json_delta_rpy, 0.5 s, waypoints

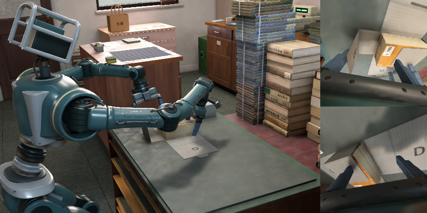R 593 -157 74, -11 32 -94, -44 -86 -24, 110. L 481 -11 108, 8 -36 -93, 95 -25 18, 110. Base. Camera -401 -1331 726, 54 77 -34, 80 -59 -5

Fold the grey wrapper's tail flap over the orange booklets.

{"right": {"position": {"x": -0.6, "y": 0.1, "z": -6.8}, "rotation": {"roll": -1.0, "pitch": 0.8, "yaw": -0.1}}, "left": {"position": {"x": 8.3, "y": 3.8, "z": -9.9}, "rotation": {"roll": -6.5, "pitch": -8.7, "yaw": 1.0}}}
